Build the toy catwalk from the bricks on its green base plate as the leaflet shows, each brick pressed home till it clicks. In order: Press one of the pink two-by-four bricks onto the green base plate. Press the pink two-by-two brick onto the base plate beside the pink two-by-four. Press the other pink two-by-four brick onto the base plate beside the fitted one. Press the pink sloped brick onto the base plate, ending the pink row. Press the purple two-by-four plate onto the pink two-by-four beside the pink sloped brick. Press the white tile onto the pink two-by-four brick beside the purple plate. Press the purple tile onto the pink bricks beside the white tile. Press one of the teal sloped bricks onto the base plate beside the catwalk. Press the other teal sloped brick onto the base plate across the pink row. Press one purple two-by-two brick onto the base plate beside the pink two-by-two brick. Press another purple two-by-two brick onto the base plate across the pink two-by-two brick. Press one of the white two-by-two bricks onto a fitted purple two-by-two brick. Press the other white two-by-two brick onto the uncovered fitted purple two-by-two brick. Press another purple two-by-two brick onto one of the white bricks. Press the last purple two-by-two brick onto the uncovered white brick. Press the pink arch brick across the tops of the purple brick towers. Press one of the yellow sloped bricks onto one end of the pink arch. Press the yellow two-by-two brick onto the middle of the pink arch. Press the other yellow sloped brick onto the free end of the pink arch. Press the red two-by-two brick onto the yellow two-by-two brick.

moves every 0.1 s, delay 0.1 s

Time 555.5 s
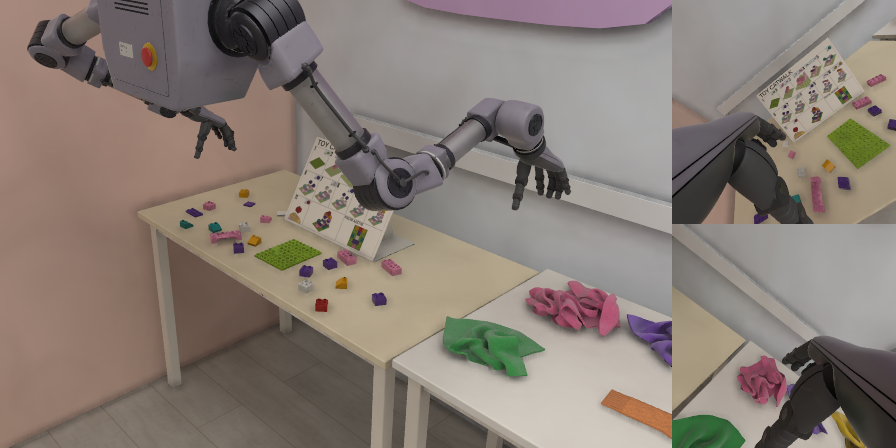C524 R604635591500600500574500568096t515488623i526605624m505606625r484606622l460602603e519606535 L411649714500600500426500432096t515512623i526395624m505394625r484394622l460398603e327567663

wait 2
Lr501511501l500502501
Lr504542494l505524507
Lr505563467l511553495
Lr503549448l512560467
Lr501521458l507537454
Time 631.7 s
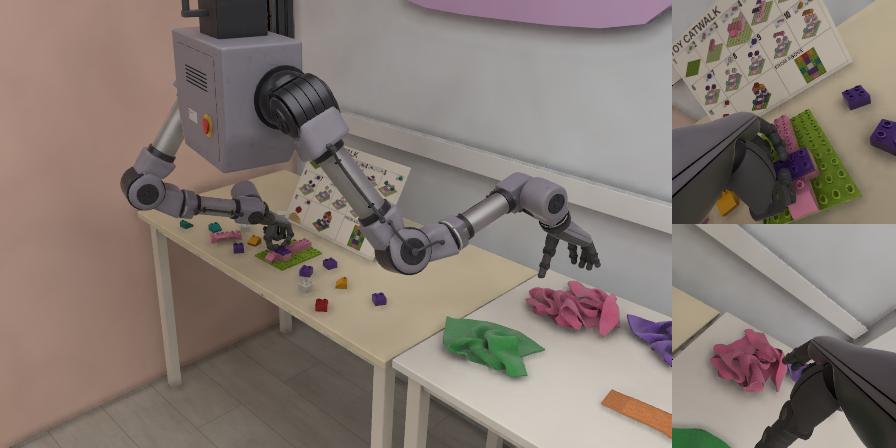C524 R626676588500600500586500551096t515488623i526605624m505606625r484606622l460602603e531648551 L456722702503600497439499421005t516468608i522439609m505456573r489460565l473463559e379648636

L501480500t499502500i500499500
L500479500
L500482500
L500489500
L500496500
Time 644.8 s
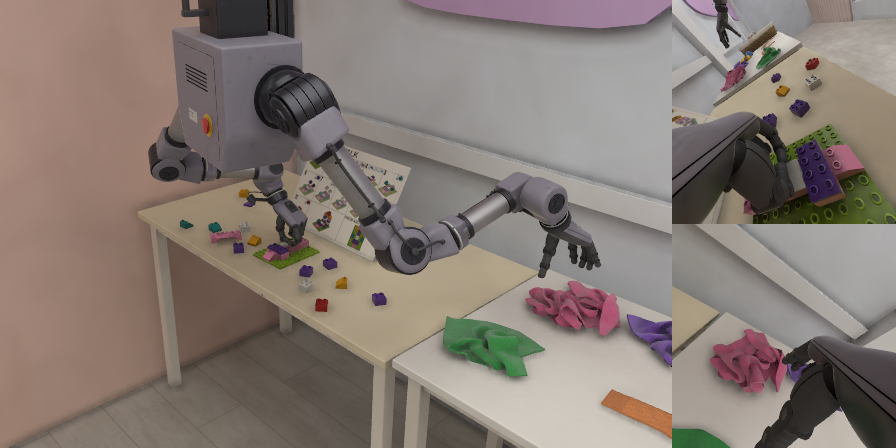C524 R626676588500600500586500551096t515488623i526605624m505606625r484606622l460602603e531647551 L464722708499600496420501559000t517459602i522447604m505455563r488457556l472460551e383648686

L499505499t500500503i500504500m500500501r500501501l500501501
L498506499i500504499m500500502r500501502l500501502
L497506499t499503503i500502500m500501503r500501503l500501503
L497507499t499503504i500501501m500501504r500501503l500501503
Li500502501m500501504r500501503l500501503
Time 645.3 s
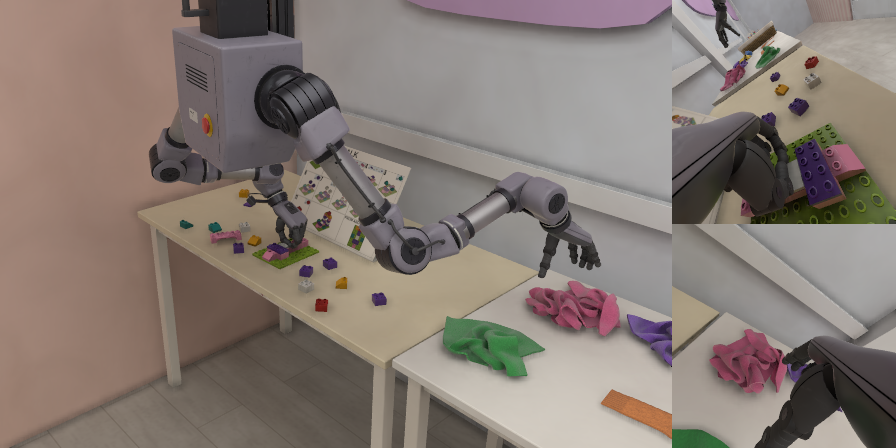C524 R626676588500600500586500551096t515488623i526605624m505606625r484606622l460602603e531647551 L464724708499600497420501559000t517458603i521447607m505456566r488458559l472461553e383648685

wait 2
Lt499502503i500502500m500500501r500501502l500500501
L496504499m500500501
L496498499t499507504i501496501m500500502r500500502l500500501
L497491499t499514505i501486502m500500503r500500503l500501502
L499485500t499521504i502481501m500500504r500500503l500501503
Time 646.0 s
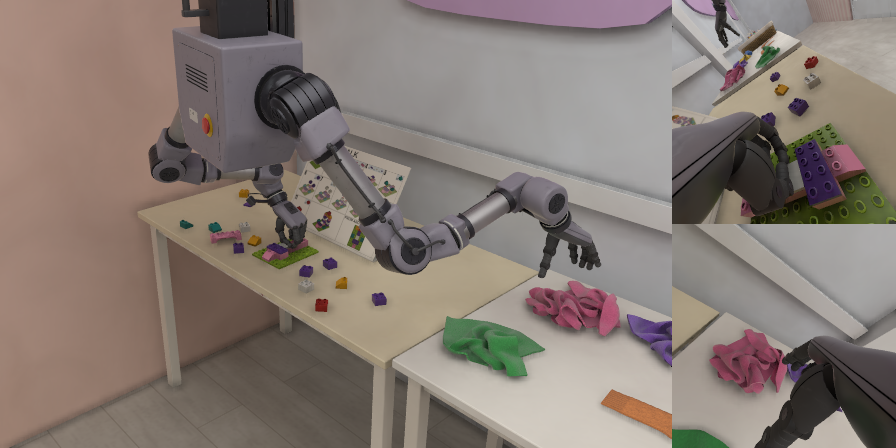C524 R626676588500600500586500551096t515488623i526605624m505606625r484606622l460602603e531648551 L463723708499600497420501559000t517459605i521447609m505457570r489460563l473462556e383648685

L501483501t499519502i502482500
L501489500t499511500i501487499
Li501492499
Lt500501500
Li500499500
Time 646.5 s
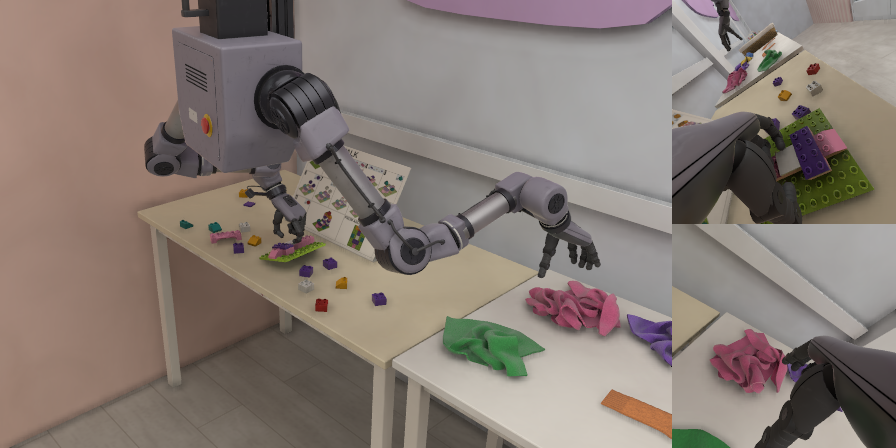C524 R626676588500600500586500551096t515488623i526605624m505606625r484606622l460602603e531647551 L463718707499600497420501559027t515482609i524422609m505457574r489460566l473462559e379645688

L500499501i500501500
Li500502500
Li500503500
Li500503500
Li500503500
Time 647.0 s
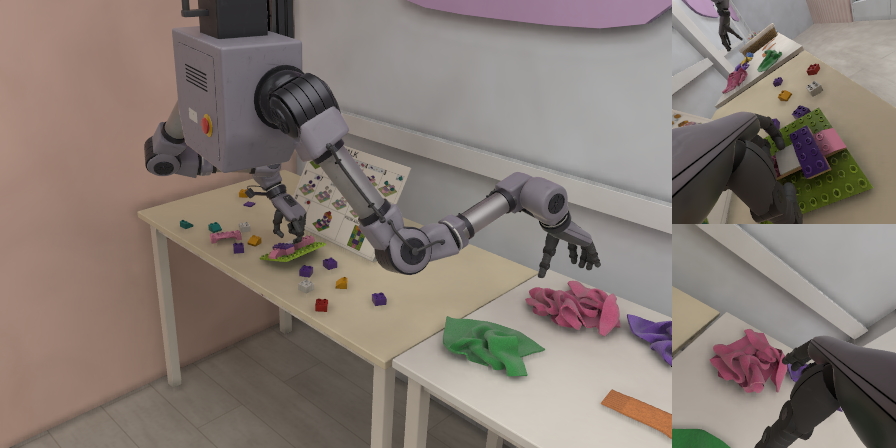C524 R626676588500600500586500551096t515488623i526605624m505606625r484606622l460602603e531647551 L463718708499600496420501559027t515482609i524422609m505457574r489460566l473462559e379644688

Li500503500
hold
hold
Li500501499
L504498505
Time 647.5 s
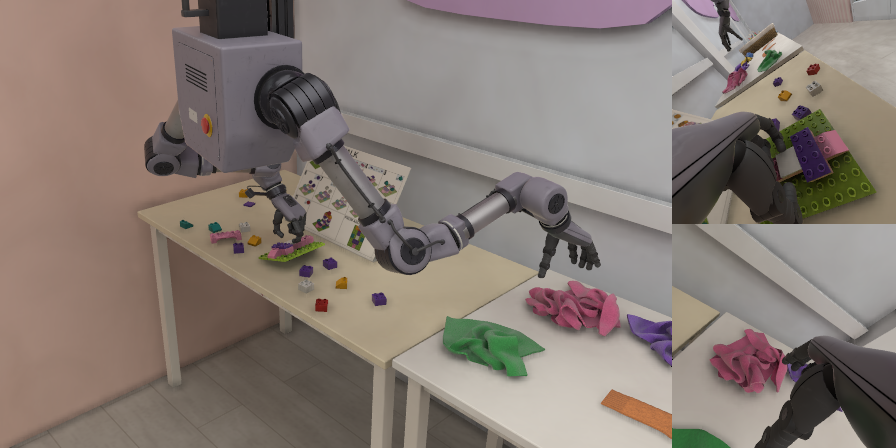C524 R626676588500600500586500551096t515488623i526605624m505606625r484606622l460602603e531647551 L463718707499600496420501559026t515482609i523426610m505457574r489460566l473462559e379644688

L511493516
L517489524
L518488525
L513491518
L507495509
